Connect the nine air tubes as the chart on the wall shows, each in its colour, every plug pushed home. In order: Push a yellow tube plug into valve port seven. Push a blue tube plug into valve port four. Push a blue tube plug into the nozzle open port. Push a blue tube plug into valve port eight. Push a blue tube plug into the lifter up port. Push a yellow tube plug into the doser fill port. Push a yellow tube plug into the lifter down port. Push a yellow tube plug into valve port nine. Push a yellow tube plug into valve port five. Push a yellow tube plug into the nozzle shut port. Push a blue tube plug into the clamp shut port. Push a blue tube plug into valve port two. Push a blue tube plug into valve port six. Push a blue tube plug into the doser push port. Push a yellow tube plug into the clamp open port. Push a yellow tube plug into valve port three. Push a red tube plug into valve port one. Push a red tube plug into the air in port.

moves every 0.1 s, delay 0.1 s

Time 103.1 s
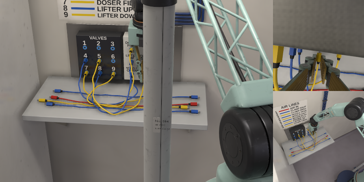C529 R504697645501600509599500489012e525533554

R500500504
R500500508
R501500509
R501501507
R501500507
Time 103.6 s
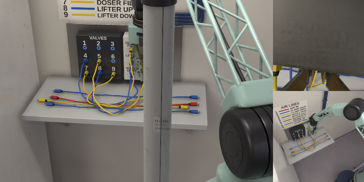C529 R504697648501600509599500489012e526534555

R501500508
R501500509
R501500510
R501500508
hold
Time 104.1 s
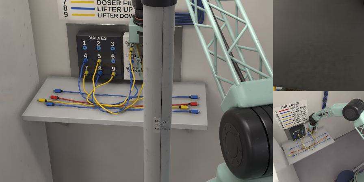C529 R505697650501600507599500489012e526537557

hold
R500500503
R500500501502500500514
R500500501502500500510
hold
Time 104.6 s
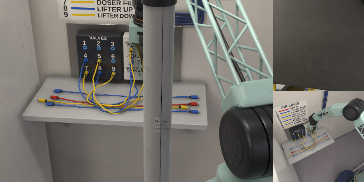C529 R505697650501600509599500489012e526536556

hold
hold
hold
hold
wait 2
R500491497
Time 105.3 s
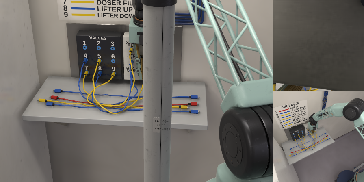C529 R505697651501600510599500489022e526536556

R500481494500501500500
R504474490500505500500
R510477488499509500500
R515485489499513500500
R519495490499516500500
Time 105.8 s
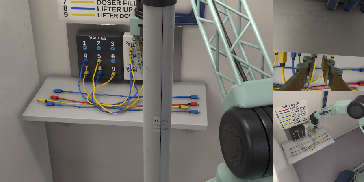C529 R508686646502599510597501476022e529526549

R520501491499518500500
R520501490499518499500
R520499491499518499500
R520500491499518500500
R521500491499518500500
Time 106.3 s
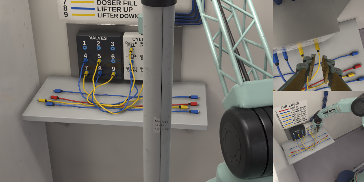C529 R518687641504600509585501447022e532523548

R520499491499518499500
R520500491499518499500
R521501492499518499500
R521500491499517500500
R520500491499517500500
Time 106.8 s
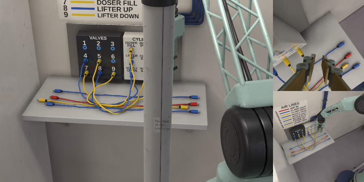C529 R530687636507600506562501422022e538520547

R521500492499518499500
R521501493499518499500
R520504493499518499500
R520506494500518500500
R519510496500518500500
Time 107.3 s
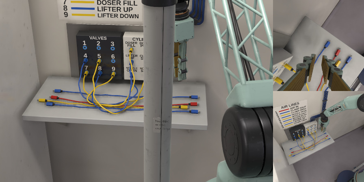C529 R542688631508600503528501404022e545519547

R519513496499517499500
R516516497499517499500
R516516498500517500500
R515514499500515500500
R512512499500512500500
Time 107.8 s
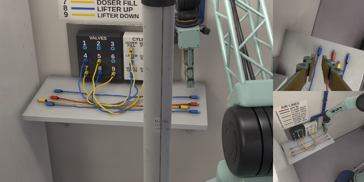C529 R551696629508600499496500400022e550524551

R508509499500509499500
R506506499501506499500
hold
hold
R500500500
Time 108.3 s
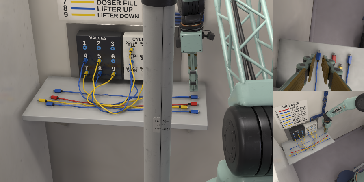C529 R554699629509600499486500401022e551525552

hold
R500502500
R498510500
R497518500
R497521501500499500500
R498517500
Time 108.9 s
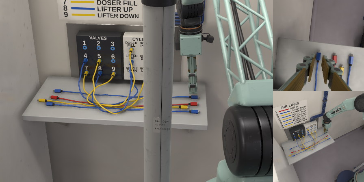C529 R553704629509600499487500401022e550530555

R499513500
R499510500
R500505500
R500502500
hold
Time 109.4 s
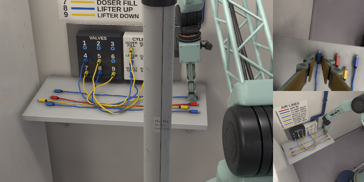C529 R552709629509600499488500401022e550532557

hold
hold
R500502500500500500490
R500502500500500500490
R500502500500500500490
R500502500500500500485
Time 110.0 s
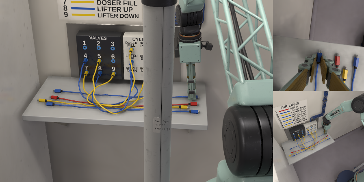C529 R552710629508600499488500401014e550532557

hold
hold
hold
hold
R499491499
R498481498500498500500
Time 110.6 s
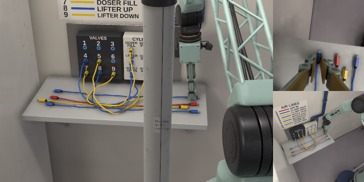C529 R552709629508600499488500401013e550531557

R495470497500492500500
R491469498499487499500
R487472500499484499500
R485477502499482500500
R486479502499481500500
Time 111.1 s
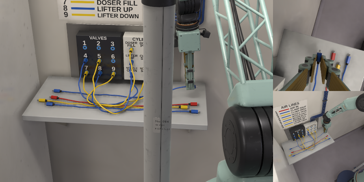C529 R548695629509600502509501400013e547521549

R487480501499481500500
R486480502500482500500
R486480502500482501500
R484483502499481501500
R482486503499481500500
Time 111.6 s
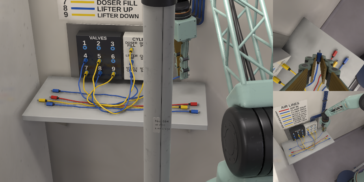C529 R540684630508600504544500410013e544515543

R479489505500482500500
R477492506500482500500
R474496507500481501500
R472500508500481501500
R471500508500481501500
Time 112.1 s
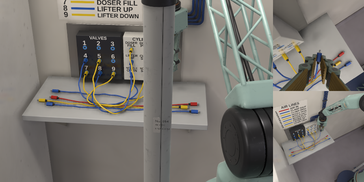C529 R528679633506600506573499432013e537515542

R470499509501481501500
R470500509501481501500
R471501509501482501500
R473501510500482501500
R474502510500482501500
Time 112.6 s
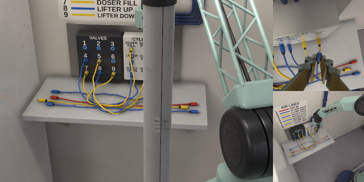C529 R512679638504600508592499462013e529519544

R481504512500484501500
R488506513501487501500
R495507512501490501500
R499505509501493501500
R501502505
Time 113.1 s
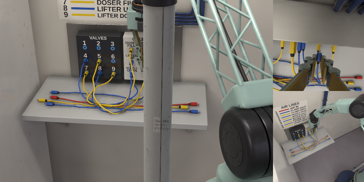C529 R504681644502600508599499486013e527524548

hold
R500500500
hold
hold
R500500503
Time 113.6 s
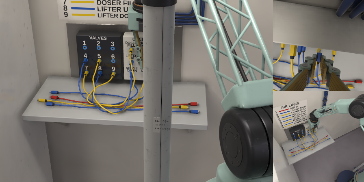C529 R504682645501600508599500488013e527525548

R500500507
R500501509
R500501507
R501500507
R501500508
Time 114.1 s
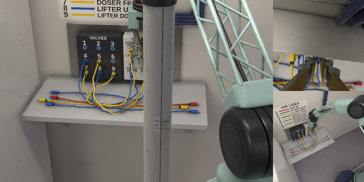C529 R504682649501600508599500488013e527528550

R501500509
R501500510
hold
hold
hold
